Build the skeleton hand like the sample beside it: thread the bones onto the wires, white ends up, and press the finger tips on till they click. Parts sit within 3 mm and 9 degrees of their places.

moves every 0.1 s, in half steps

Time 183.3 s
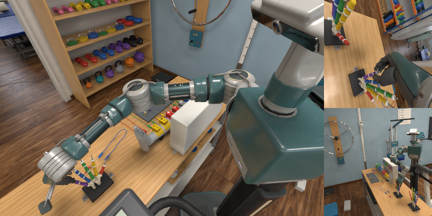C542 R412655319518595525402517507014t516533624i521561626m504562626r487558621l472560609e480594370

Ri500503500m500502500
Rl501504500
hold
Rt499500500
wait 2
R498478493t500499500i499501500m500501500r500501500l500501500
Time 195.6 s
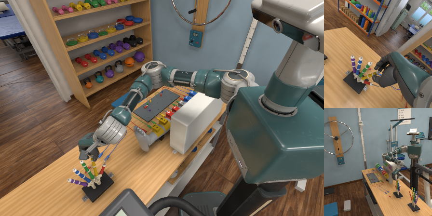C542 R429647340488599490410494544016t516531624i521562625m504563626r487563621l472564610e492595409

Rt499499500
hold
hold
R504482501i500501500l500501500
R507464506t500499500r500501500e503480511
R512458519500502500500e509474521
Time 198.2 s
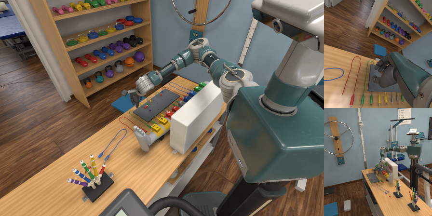C542 R462664439495600498449500586018t515530624i522563625m504563626r487564621l472566610e548586448

R535534593500516498500
R538534591500518498500
R538534591501518496500
R536534591503516497500
R536534591502516499500
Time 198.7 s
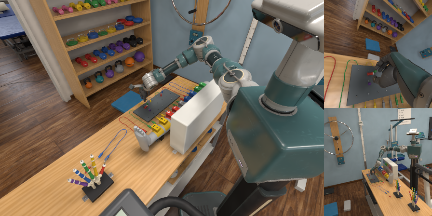C542 R471673464498600499463500593018t515530624i522563625m504563626r487564621l472566610e554584449

R536534591502518499500
R535534587501516496500
R528542573501514496500
R522550555502510499500
R515552530502506500500
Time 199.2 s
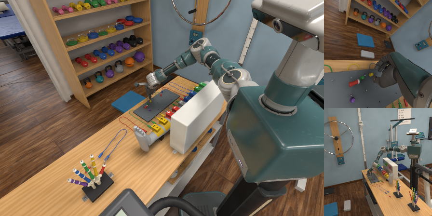C542 R478684483500600500474500597018t515530624i522563625m504563626r487564621l472566610e551587449

R508542510e470514497
R504524501
hold
hold
hold
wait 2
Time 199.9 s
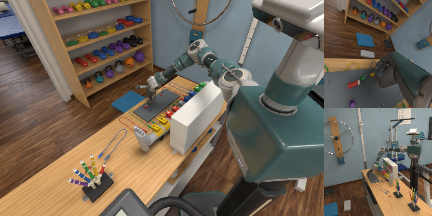C542 R479690485500600500475500597018t515530624i522563625m504563626r487564621l472566610e548588448

hold
R499498496
hold
hold
R502496499
hold
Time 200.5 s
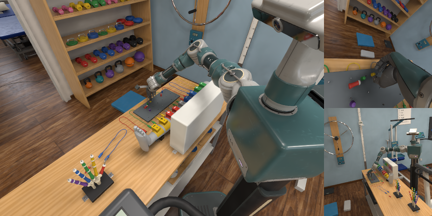C542 R478690484500600500475500597018t515530624i522563625m504563626r487564621l472566610e548588448

R502502499t500501500r500499500
R502512499
R504520499i499501500m500499499r500497500l500498500
R505524497t501505499i499498500m500498499
R504520499500502498500t500502500i500499500m500497500l500497500
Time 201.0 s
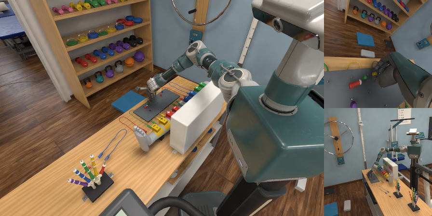C542 R479694484500600500475500597017t515531624i521564625m504562625r487562621l472565610e546590447

R502510499t500504500i500496500m500496500r500496500l501494500
R503504497i500496500m500496500r500496500l501494500
Rt500503500m500495500r500495500l500494500
Rt500503500i500496500m500495500r500495500l500494500
Rt500503500i500496500m500495500r500495500l500495500
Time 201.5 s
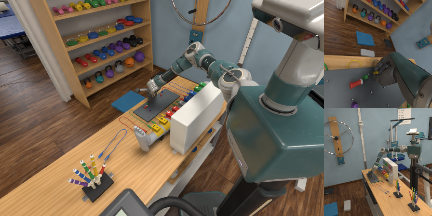C542 R479696484501600500476500597007t515536624i521558625m504556625r487556621l472556610e545591447

Rt500499500i500496500m500499500r500495500
R502486499t500501500i500499500
R502468499t500506498i500499499m500499499
R500448492500498502500t501511497i500497499m500497499
R495436476500496502500t501509498i500497499
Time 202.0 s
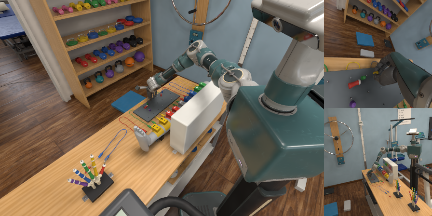C542 R479690484500600500475500597004t515537624i521557625m504555626r487551621l472553610e548588448

R488438456501492502500t500507498i500496499r500499500l500499500
R479448435501488502500i499495498m501496498
R472458419500486502500t500508498i499494498m501495498
R468460412499484504500t500509497
R469458408501484504500t500508497
